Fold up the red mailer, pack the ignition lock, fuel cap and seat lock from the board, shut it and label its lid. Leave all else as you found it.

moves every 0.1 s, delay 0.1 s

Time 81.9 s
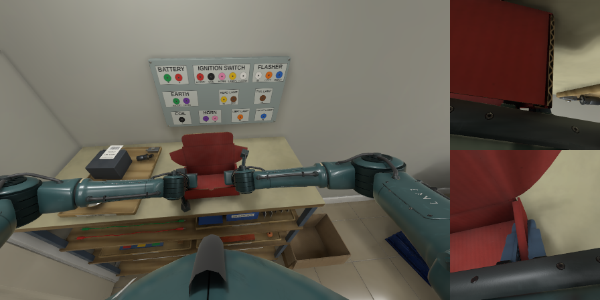C542 R512633356494571571600500508010e584571302 L460635350493571570400498492012e398570285

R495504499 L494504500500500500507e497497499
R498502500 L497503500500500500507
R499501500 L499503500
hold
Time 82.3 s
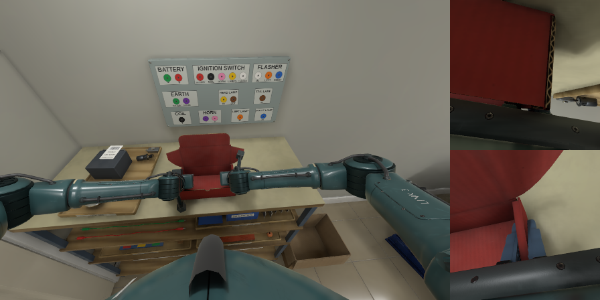C542 R508635356494571570600500508010e581573303 L457636350494571570400499492009e396568284

hold
hold
R500501500501500500525 L499503500501499501524
hold
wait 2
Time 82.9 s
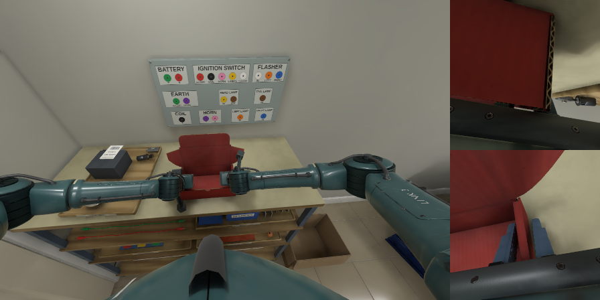C542 R508635356494571570600500508027e581573303 L456636350493571570400499492026e396569284

hold
hold
R500496498 L501497498
R500487493 L502487493
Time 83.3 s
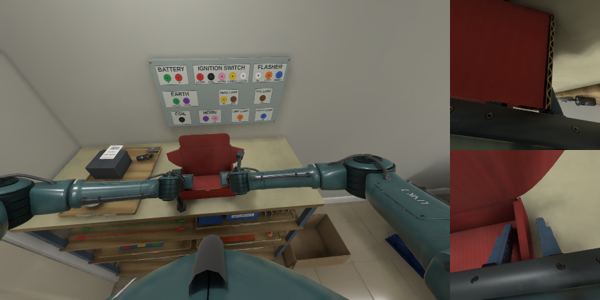C542 R508635356494571570600500508035e581573303 L456636350493571570400498492033e396569284

R501472489e508487502 L503472489
R502458485e511479504 L502458484
R504455485500497500500e515477502 L498455483500498499500
R508461487500493500500e523479497 L490462484498493498500
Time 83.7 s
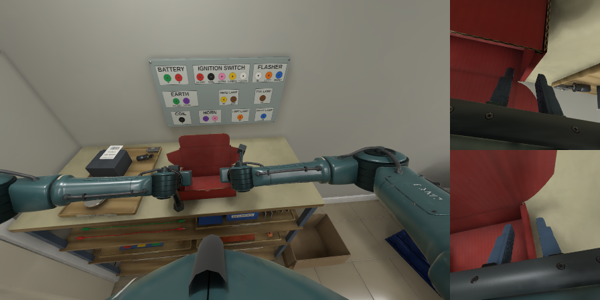C542 R508621350494571571600500509035e584568303 L457622344493570571400499491033e393564283

R511472493501488501500e529482491 L483474486497488497500
R512484497501484501500e533483487 L479486489497484496500
R513492499500482501500 L476493491498482495500
R513494500500481501500 L475496492497482495500
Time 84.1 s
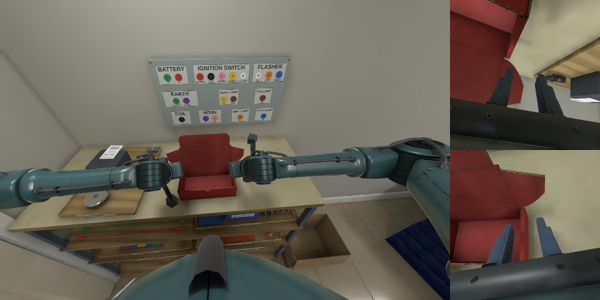C542 R513611347479570568596501528035e596559300 L449612339484574566404503473033e388559280

R514494500501481501500 L475497494497482495500
R514494500501481501500 L477498496497482495500e494496495
R512493500500481501500 L478499497497482495500
R511493500500482500500 L479499500497482495500
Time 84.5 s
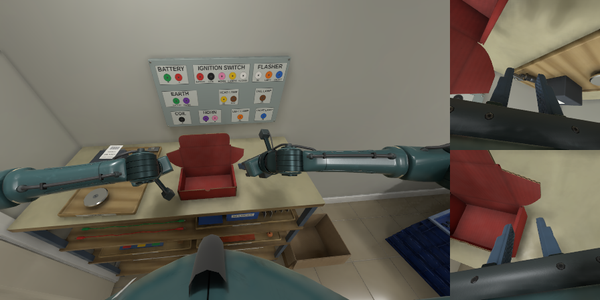C542 R519608347460569560584502554035e609553291 L439611336473578556415509448033e385558277

R509493500500482500500 L479500502497482495500
R507493501500481501500e509478492 L480501504497482495500
R506493502501481501500e504475496 L482502506497483495500e500500500
R504493502501483501500e501478499 L485503507497485495500e502500502
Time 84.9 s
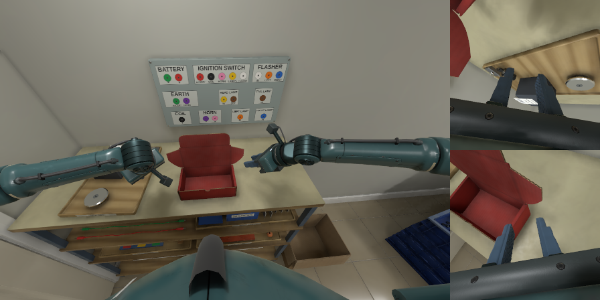C542 R523605347444568547566502575035e615545286 L430611338466583544433512427033e384558276

R502492502500484501500e499487500 L486503507497485495500
R501491503500483501500e502503498 L485502508497484495500
R501491503501482501500e502515499 L485503509497484495500
R500491502501481501500 L485503510498483495500
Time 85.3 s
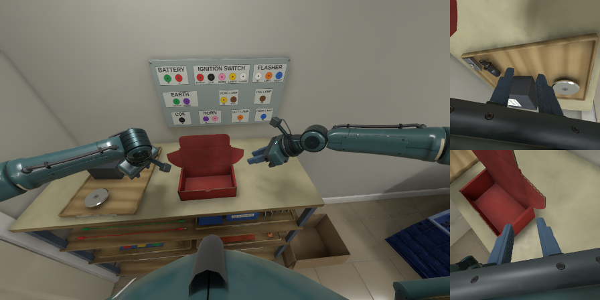C542 R524602349433567533546502589035e616541285 L423613341463587532453512412033e385558277

R500490503500481501500 L484503510498482496500
R500490503500481501500 L484503510497482495500
R501490502501481501500 L485503509497483495500
R501490503501481501500 L485503509497483495500
